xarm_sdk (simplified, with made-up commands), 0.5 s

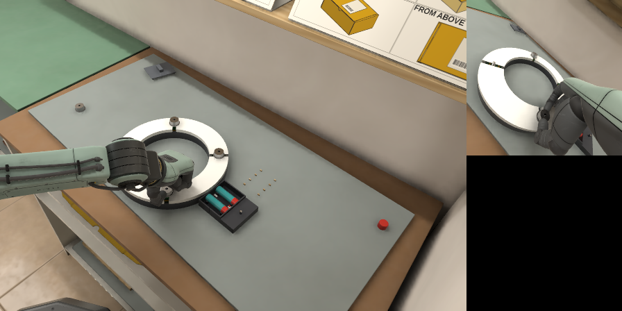R 487 -89 807, 0 1 -100, 97 24 0, 9, tips 22 36 128, 24 74 130, 8 54 76, -14 51 67. Base. Camera 168 -549 1510, 53 45 -72, 68 -73 5
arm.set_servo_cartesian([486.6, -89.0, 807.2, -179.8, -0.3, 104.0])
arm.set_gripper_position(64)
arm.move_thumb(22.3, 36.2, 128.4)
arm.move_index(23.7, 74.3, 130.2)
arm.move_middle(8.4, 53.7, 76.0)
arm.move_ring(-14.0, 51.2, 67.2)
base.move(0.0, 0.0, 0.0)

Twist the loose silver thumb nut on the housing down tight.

arm.set_servo_cartesian([485.1, -88.5, 806.1, -180.2, -0.1, 79.1])
arm.set_gripper_position(0)
arm.move_thumb(24.0, 51.4, 121.4)
arm.move_index(26.7, 59.7, 122.2)
arm.move_middle(8.4, 53.8, 76.2)
arm.move_ring(-13.9, 51.2, 67.1)
